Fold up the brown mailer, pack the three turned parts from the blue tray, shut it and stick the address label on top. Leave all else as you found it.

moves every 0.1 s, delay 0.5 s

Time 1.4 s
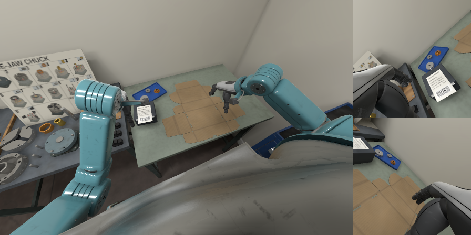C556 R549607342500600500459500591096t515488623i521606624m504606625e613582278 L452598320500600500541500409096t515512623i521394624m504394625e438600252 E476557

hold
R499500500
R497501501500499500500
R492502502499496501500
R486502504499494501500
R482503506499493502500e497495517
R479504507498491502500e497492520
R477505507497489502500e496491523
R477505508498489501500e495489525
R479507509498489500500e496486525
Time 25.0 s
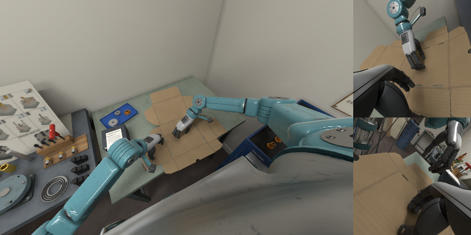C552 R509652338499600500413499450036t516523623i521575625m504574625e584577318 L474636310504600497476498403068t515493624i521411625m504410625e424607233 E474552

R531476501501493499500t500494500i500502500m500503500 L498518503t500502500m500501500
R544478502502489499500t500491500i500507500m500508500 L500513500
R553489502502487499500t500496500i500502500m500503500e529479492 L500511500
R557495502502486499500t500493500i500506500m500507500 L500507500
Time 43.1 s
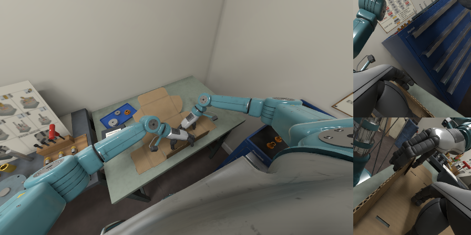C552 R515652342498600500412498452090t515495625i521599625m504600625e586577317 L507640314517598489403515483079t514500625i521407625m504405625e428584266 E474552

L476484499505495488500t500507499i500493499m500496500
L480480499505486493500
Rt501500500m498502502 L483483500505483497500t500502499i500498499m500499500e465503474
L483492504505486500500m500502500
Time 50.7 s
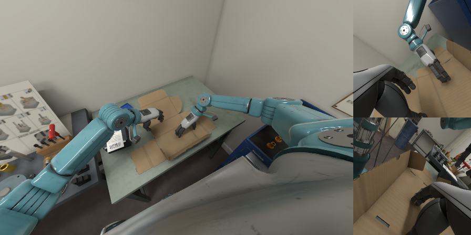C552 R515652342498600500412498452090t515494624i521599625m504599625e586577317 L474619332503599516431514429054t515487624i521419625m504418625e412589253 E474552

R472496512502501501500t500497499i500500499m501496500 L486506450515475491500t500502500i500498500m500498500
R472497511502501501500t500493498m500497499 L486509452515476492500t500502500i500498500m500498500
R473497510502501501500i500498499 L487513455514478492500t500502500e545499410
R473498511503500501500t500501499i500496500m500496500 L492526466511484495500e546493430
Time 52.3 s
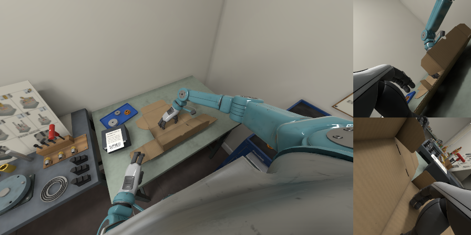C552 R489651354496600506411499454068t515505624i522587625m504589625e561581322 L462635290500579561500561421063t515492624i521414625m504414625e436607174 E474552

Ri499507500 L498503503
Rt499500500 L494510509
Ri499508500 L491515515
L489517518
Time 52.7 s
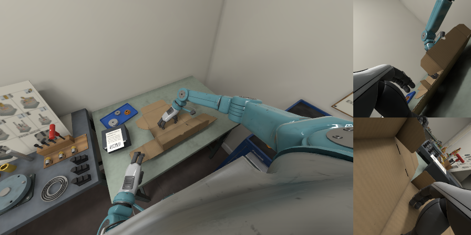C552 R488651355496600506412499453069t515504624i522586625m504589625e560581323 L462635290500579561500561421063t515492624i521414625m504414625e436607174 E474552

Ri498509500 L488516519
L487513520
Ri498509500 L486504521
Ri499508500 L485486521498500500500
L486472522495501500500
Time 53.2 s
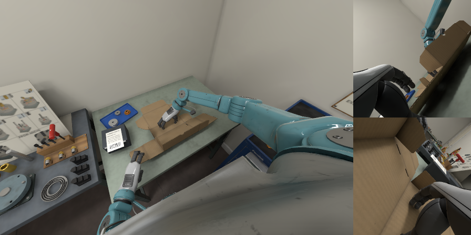C552 R488651355496600506412499453069t515505624i522587625m504589625e560581323 L459639294500579561500561421063t515492624i521414625m504414625e435609178 E474552

R501513500501501498500 L488467524492504500500
Ri500506499 L493468527491507500500
Rt498499501 L500470530491508500500
L506472532491509500500
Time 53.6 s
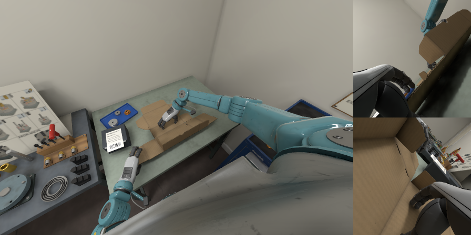C552 R488651355496600505412499453069t515505624i521588626m504589625e560581323 L454643302500579561501561421063t515492624i521414625m504414625e429611186 E474552

Rt498498500 L511475534491510501500
Rt499502500i500503500m500499500 L514477535491511501500
Rt500510500i500494501m500496500 L518478537491512501500t500494501
Rt500520499i499487501m500493500 L521480538491512502500
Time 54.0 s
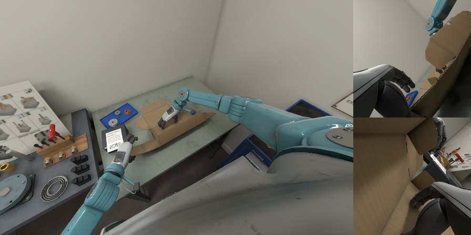C552 R489651355496600506411499454070t515505624i521591626m504589625e560581323 L450629312503585553495553415063t515493624i521414625m504414625e410607205 E474552

Rt501522498i499485500m500493499 L525484538490512502500t498490501e505474559
Rt501516499i499486500m500497500 L530489535490512503500t497487501e511474555
Rt501506500i500490500m500501500 L534493531491512503500t498486501
Rt500498500i499494500m500504500 L531497524493510502500t499490500
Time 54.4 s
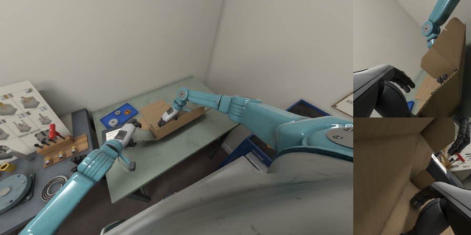C552 R489651355497600505411499454071t515505625i522593626m504589625e560581323 L455620324508591540482541411070t516499624i521414625m504414625e404600228 E474552

Rt500495500i500496500m500504500 L517499514496506501500
Rt500494500i500497500m500503500
Rt500493500i500498500m500502500 L501501501
Rt500492500i500499500m500502500 L495502498502498499500t501497500
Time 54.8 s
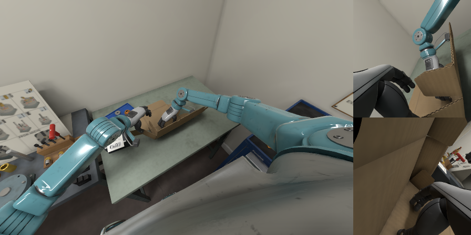C552 R488651355497600505411500454054t515517624i521589626m504582625e560581323 L466615337509596526465527411064t515494625i521414625m504414625e409590251 E474552

L481504487504494498500t502498500
Rt500491501i499500500 L469505477506490497500t502499499
L463506473507488497500t502500499
L466508472508489497500t501501500
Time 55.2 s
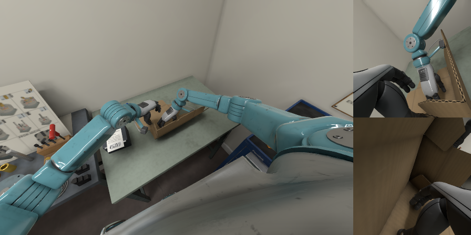C552 R488651355496600506411499454057t515515624i521588625m504587625e560581323 L473614341509598520457522412060t513489625i521414625m504414625e412587256 E474552

Ri500501500 L471514470507490498500t500503500
Rm500501500 L475520467507491499500t499504500
L477522466507492499500
Rt500490500 L482519472506494499500
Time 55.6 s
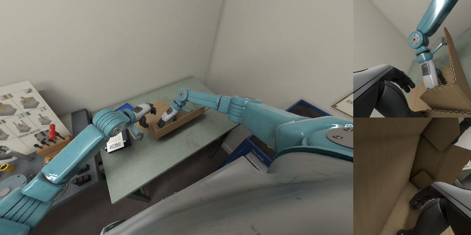C552 R488651355496600506411500454058t515515624i521588625m504588625e560581323 L464615334510596528467529410059t515488624i521414625m504414625e405593242 E474552

L490511485
hold
L500501502
hold
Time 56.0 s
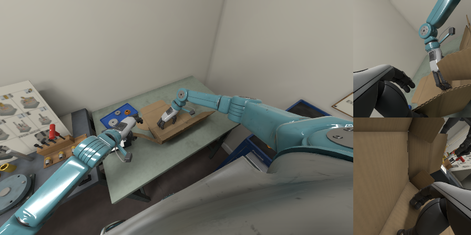C552 R488651355497600506411500454058t515515624i522588625m504589625e560581323 L452621321508592539481540410062t515491624i521414625m504414625e401599219 E474552

Lt500501500i500499500m500499500
L496492502496507502500
L492482503491516505500
L499477514487523507500t500501500i500499500m500499500
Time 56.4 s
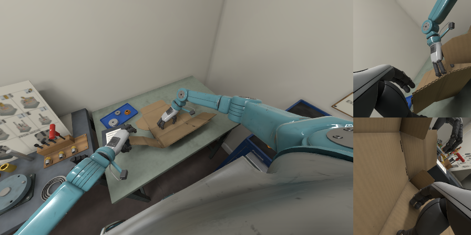C552 R488651355497600506411500454061t515513624i522588625m504589625e560581323 L448625315507590543485544412063t515492624i521414625m504414625e401600213 E474552

L513479527485526508500
L532487530486523508500t500502500i500498500m500499500
L546497525489518506500t500501500i500499500
L554505518491515504500t500502500i500499500m500499500
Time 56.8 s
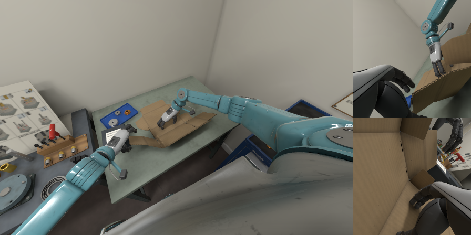C552 R488651355497600506411500454064t515510624i522589625m504589625e560581323 L447622315508591540478541411064t515493624i521414625m504413625e394594217 E474552

L555506516492514504500i500499500m500499500
L556508513492515505500m500499500
L555511511492515505500m500499500e542490541
L543524509493512504500
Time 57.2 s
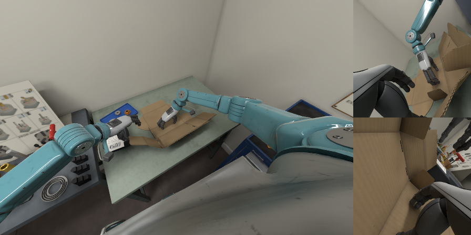C552 R488651355497600506411500454064t516510624i522588625m504589625e560581323 L455616323507598519446520418066t515494624i521412625m504413625e394582243 E474552

L527540507496508502500
L512553503498504501500
R505512500 L504556501
R505508499 L502544499
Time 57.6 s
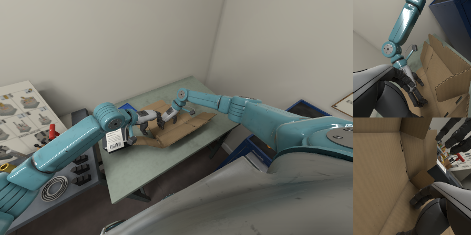C552 R488651355497600506411500454064t516510624i522588625m504589625e560581323 L478619328503600506429506430068t515495624i521412625m504412625e410579262 E474552

R506503498500499499500 L503527496
R506498496500498499500e508495502 L504517495
R505493495 L504516494i500499500
R503489495t500498500 L503516494
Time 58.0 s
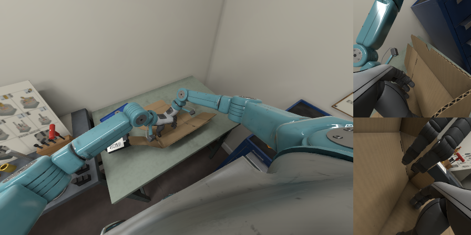C552 R488651355497600506411500454064t516510624i522589625m504589625e560581323 L488636330500600500422500438069t515495624i521411625m504411625e421584264 E474552

R505488495i500500501 L503516495
R515480502 L501514497
R527469512t500501500 L501512499
R538466513501497500500t500501500
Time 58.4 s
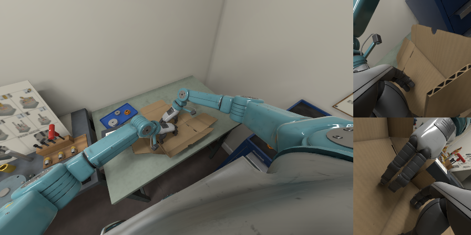C552 R490650353497600506412501453069t515506624i521589625m504589625e563580323 L490647328500600500422500438069t515495624i521411625m504411625e423588260 E474552

R544471507502494499500t500503500i500501499m500498500 L499510498m500498501
R543481489506486497500i500498499m500497500 Lm500497501
R537490469510477496500t500504500i500497499m500496500 Lt501499501
R531498455512471494500t500504500i500494500m500496500e535485489 Lm500496501
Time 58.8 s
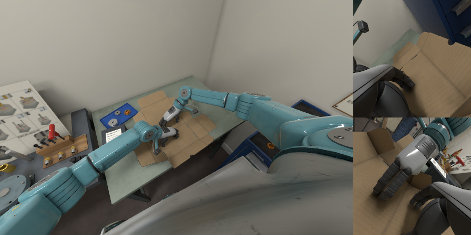C552 R494643353498600507412501453070t515504624i521589626m504589625e571576324 L491652327500600501422501438069t515496624i521411625m504412625e425590260 E474552

R526501450513470494500t500508500m500498500 Lt501498501
R524502449513470494500t500501500i500498500 Lm500495501
R523503448513469494500t500504500i500495500m500495500
R524504448513469494500t500504500i500495500 Lm500494501
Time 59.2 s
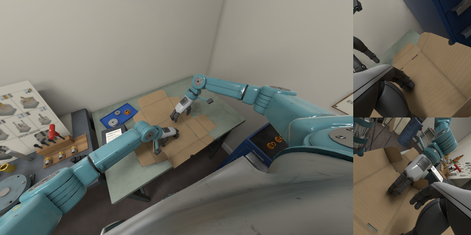C552 R513632350499599515423509437065t515507624i521587625m504586625e586569321 L491652327500600501422501438069t515497624i521412625m504413625e425590260 E474552

R523506449513470494500i500495500m500495500
R517516455511475495500t500501500i500499500m500499500 Li499498500m500493501
R510529463508481496500t501510499i500493500m500497500 Lt501498500
R503525477504489498500t500499500i500499500m500499500 Lm500493501
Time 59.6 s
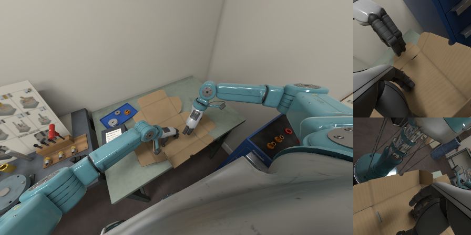C552 R522632332497595532452527416057t515512624i521583625m504584625e598564316 L491651327500600501422501438069t515496624i521411625m504413625e425590260 E474552

R500511491t500504500i500497500m500498500 Lm500493501
R500502499t499498500i500501500
Lm500493501
Rm500499500 Li500500499m500492501
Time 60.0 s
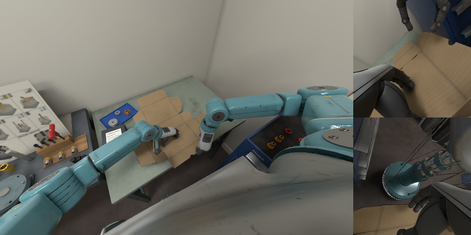C552 R531639311488588547493546412046t515517624i521577625m504579625e602566312 L491651327500600501422500438069t515496625i521411626m504412625e425590260 E474552

hold
Li501500500
R500501502
R500501503 Lt501498501i500501501
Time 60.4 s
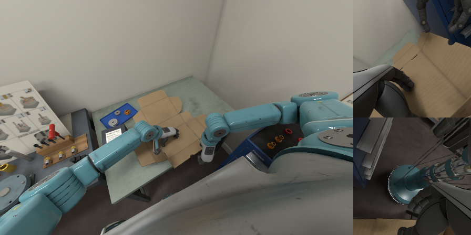C552 R531641309487587547496547412043t515518624i521576625m504577625e602568311 L491651327500600501422501438070t515496624i521410625m504412625e425590260 E474552

Li500501500m500491501
hold
Lt501499500m500494501
Lt501496500i500502500m500501500
R501504501 Lt501492500i500505500m500504500
R501512501 Lt501488500i500507500m500505500
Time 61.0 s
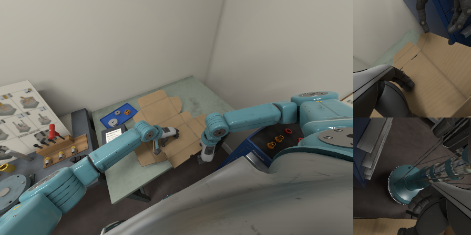C552 R531641309487587547496547412043t515518624i521576625m504576625e602568311 L491651327500600501422500438070t515496625i521411625m504410625e425590260 E474552

R500518503 Lt501490500i500505500m500504500
R497518507 Lt501492500i500503500m500503500
R494514511 Lt500495500i500500501m500500501
R491508515 Lt500498500i500499500
R489500516
R491491514 Lt500499500i500498500m500499500
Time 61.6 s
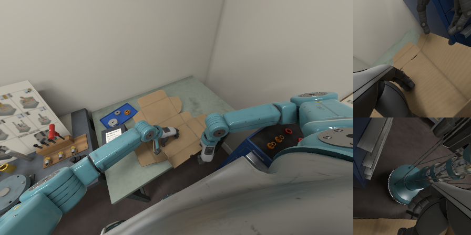C552 R531644309487587547496547412043t515518624i521576625m504576625e601569311 L491651327500600501422500438068t515496624i521414625m504412625e425590260 E474552

R494485510
R495484509 Lt500500501
R494485510 Li500498500
R492486512
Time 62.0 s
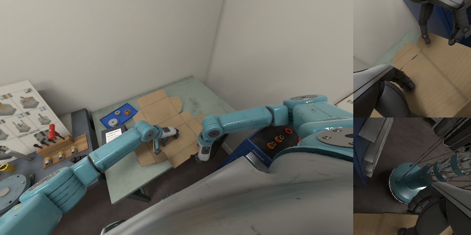C552 R527649315487587547496547412043t515518624i521576625m504576625e597572313 L491651327500600501422501438065t515494624i521414625m504413625e425590260 E474552

R491488514
R490491515m500498500 Lm500498500
R491493514
R494496509m500496499
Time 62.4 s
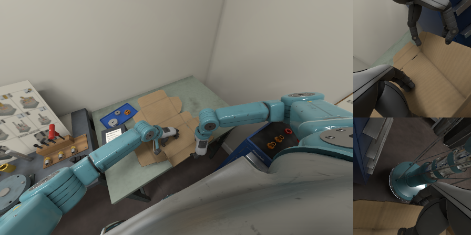C552 R525643319487587547496547412044t515518624i521576625m504577625e596570315 L491651327500600501422500438065t515494625i521414625m504413625e425590260 E474552

hold
Rm499494498
Rm499494499
Rm499494499
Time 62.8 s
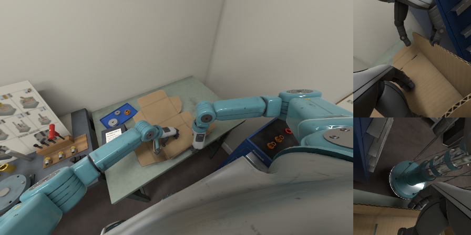C552 R522639323487587547496547412045t515518624i521576625m504579626e593569317 L491651327500600500422500438066t515494625i521414625m504412625e425590260 E474552

Rm499494499
Rm500494499
Rm500494498
hold
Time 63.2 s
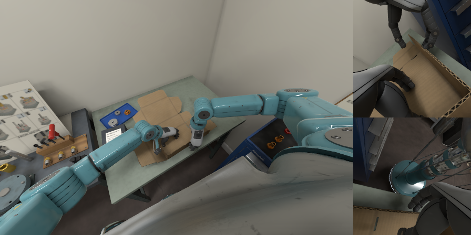C552 R521638325487587547496547412045t515518624i521576625m504579625e592569318 L491651327500600500422500438066t515494625i521414625m504412625e425590260 E474552

R501502499m500494498
R507507488m500494499
R515511478
R520505475e518493490
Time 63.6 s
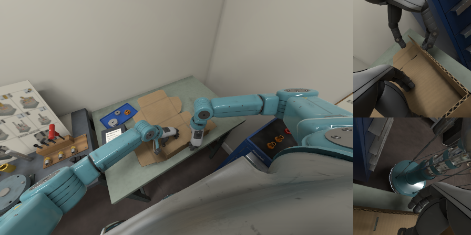C552 R521638325487587547496547412044t515518624i521576625m504578626e592569318 L491651327500600500422500438066t515494625i521414625m504412625e425590260 E474552

R521495480t500498500i500502500m500501500
R520484489497503500500m500504501
R518481497493506501500t500497500i500503500m500507501
R515484503489510501500t500496500i500503500m500507501
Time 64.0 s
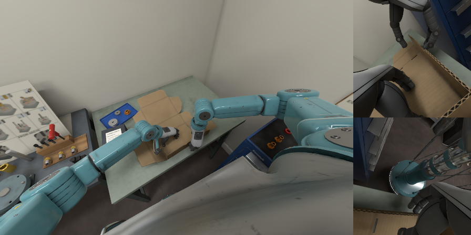C552 R523640321487587547496547412042t515518624i521576625m504573624e595569316 L491651327500600500422500438066t515494625i521414625m504412625e425590260 E474552

R512491504487512501500t500497500
R510495505486513501500t500495500i500504500m500505500
R509498504486514502500t500498500i500502500m500503500
R508499504486514502500t500495500i500506500m500506500
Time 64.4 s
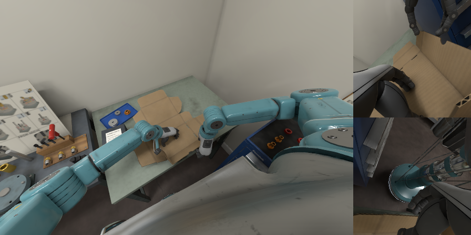C552 R532635314488589544492544410046t515516624i521578625m504575625e603563312 L491652327500600500422500438066t515494625i521414625m504412625e425590260 E474552

R508500504486513501500t501498500i500502500m500502500
R507500504486513501500t501494500i500506500m500506500
R508501504487514501500t500498500i500502500m500502500
R508502504487514502500t500493500i500506500m500506500
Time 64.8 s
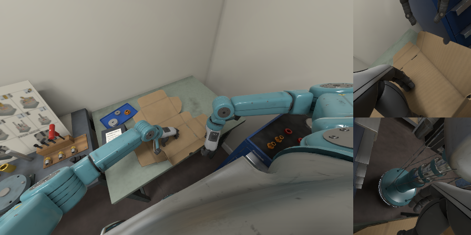C552 R536633315493595530477528407054t515512624i521581625m504581625e608558310 L491652327500600500422500438066t515494625i521414625m504411625e425590260 E474552

R508502504486513502500t500498500i500502500m500502500
R508501504486513502500t500493500i500506500m500506500
R507501504487512501500i500505500m500505500
R504501503492508500500
